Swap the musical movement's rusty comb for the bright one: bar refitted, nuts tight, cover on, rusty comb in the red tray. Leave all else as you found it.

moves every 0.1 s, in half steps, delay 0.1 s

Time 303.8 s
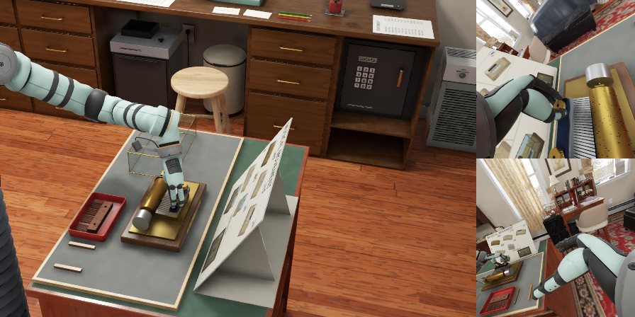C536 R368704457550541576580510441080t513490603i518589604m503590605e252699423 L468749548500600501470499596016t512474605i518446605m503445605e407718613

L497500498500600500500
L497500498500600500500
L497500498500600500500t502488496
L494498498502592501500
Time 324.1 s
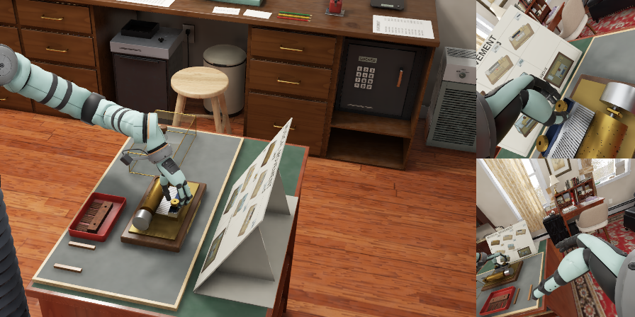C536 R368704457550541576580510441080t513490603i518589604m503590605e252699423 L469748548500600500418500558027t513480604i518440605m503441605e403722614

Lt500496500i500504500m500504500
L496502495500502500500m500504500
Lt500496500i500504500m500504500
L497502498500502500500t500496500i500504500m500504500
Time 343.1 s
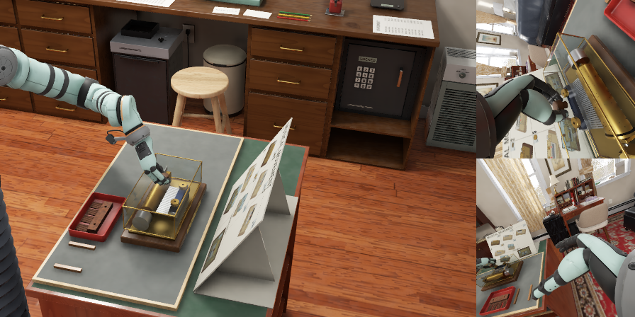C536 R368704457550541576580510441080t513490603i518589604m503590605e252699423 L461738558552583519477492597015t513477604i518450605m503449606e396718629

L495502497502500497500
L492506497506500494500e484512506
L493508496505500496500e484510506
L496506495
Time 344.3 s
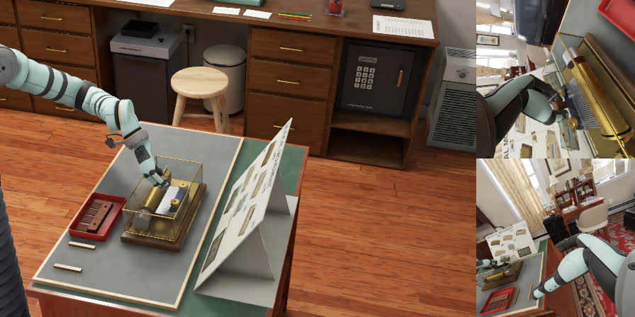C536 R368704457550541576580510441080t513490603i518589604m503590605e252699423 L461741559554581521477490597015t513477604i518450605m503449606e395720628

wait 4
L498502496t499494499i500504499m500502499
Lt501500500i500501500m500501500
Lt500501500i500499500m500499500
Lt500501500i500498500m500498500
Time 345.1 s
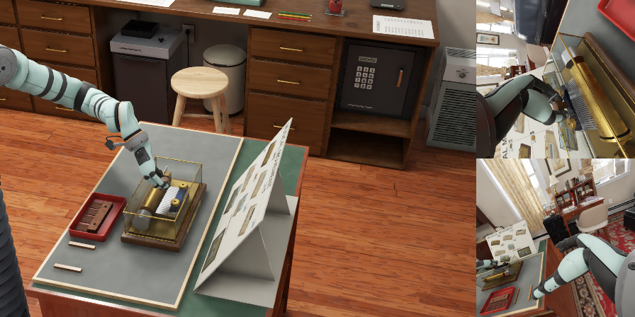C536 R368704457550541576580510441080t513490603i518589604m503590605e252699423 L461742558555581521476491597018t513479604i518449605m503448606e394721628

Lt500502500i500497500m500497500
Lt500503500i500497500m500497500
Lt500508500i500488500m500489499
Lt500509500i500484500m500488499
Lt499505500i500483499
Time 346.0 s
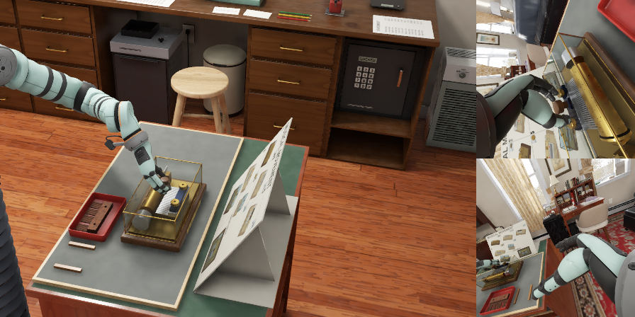C536 R368704457550541576580510441080t513490603i518589604m503590605e252699423 L461742559555581521476491597044t512487604i517428604m503434605e394721628

Li501501501
Li501502501
Li501503501
Li501504501
L492494494t500507500i501497501m500493500
L482480491t500512500i502490500m500487500
L475458498t500514500i500488500m500486500
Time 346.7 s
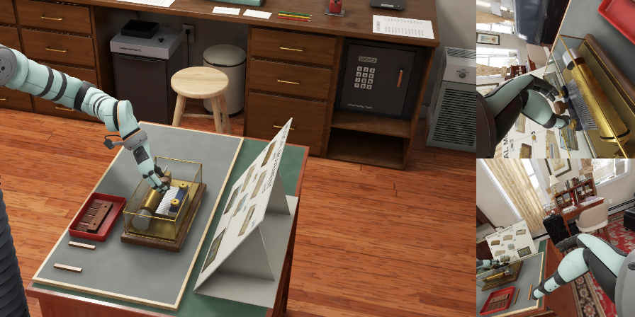C536 R368704457550541576580510441080t513490603i518589604m503590605e252699423 L460740558554581521476491597047t512490604i518428606m503431605e394721628

L473440515i500493500
L479436542i499498500e485456555
L495442569e468456565
L508450585e455462566
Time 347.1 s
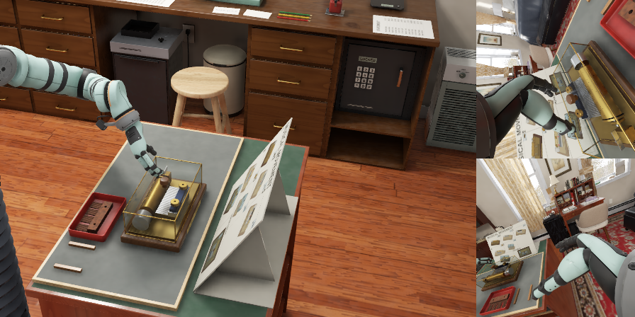C536 R368704457550541576580510441080t513490603i518589604m503590605e252699423 L455728565555581521476491597070t512502604i518419606m503420605e395713634

L515456589e449472558
L518462592e451480544
L521464591e452490535
L519472580e463500523
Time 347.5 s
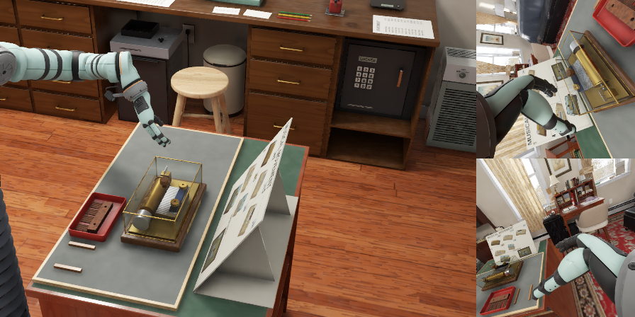C536 R368703457550541576580510441080t513490603i518589604m503590605e252699423 L459719586554581520477491597070t512502604i518419606m503420605e387705646

L515480563
L510488538
L504494515
hold
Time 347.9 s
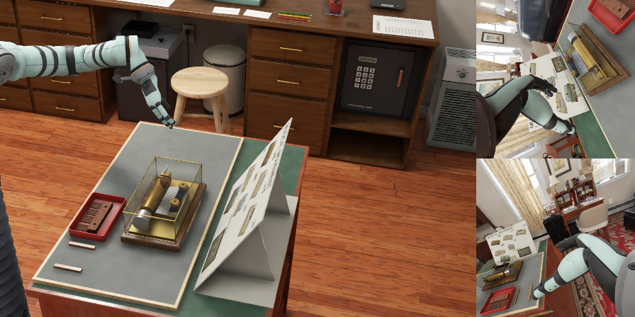C536 R368703457550541576580510441080t513490603i518589604m503590605e252699423 L462715598554581521477491597070t512502604i518419606m503420605e382703650

hold
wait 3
L501500496
L502500494
hold
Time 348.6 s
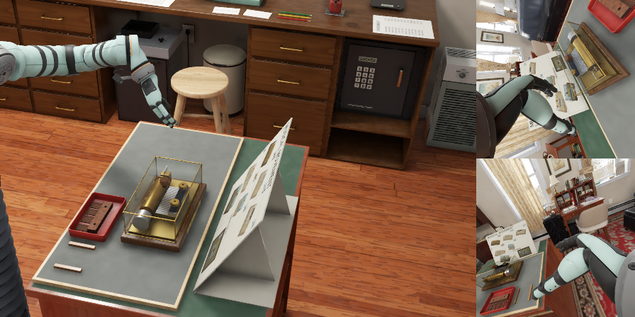C536 R368704457550541576580510441080t513490603i518589604m503590605e252699423 L462715598554581521476491597070t512502604i518419606m503420605e382703650

hold
L499500497
hold
hold
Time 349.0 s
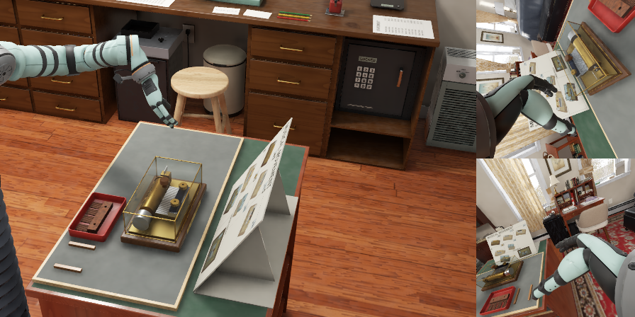C536 R368704457550541576580510441080t513490603i518589604m503590605e252699423 L462715598554581521476491597070t512502604i518419606m503420605e382703650

hold
hold
hold
hold
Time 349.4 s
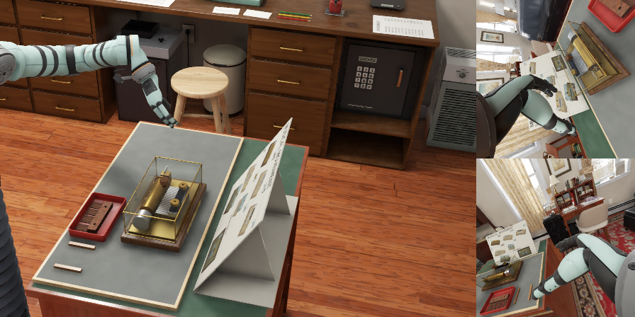C536 R368704457550541576580510441080t513490603i518589604m503590605e252699423 L462715598554581521476491597070t512502604i518419606m503420605e382703650

done
